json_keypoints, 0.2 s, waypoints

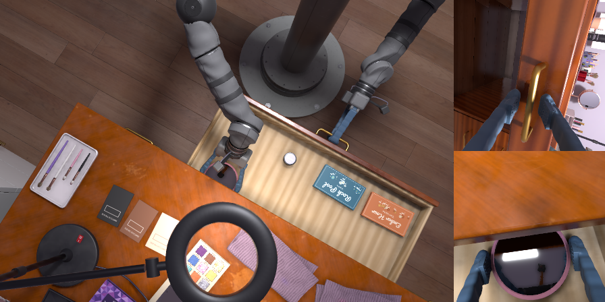R 698 -78 29, 57 -5 -82, -9 -100 0, 112. L 430 207 25, 93 -10 -34, 34 -4 94, 28. Camera 753 -35 1250, -12 -5 -99, -40 92 0
{"right": {"points": [629.0, -71.7, 126.9, 703.9, -12.6, 28.7, 691.6, -144.0, 28.8]}, "left": {"points": [318.1, 219.7, 66.5, 438.3, 206.2, 48.0, 422.0, 208.2, 2.9]}}

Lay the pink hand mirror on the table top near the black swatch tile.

{"right": {"points": [588.4, -76.0, 147.4, 656.1, -13.5, 49.2, 658.7, -135.7, 49.3]}, "left": {"points": [318.0, 219.7, 66.6, 438.3, 206.3, 48.0, 422.0, 208.3, 2.9]}}
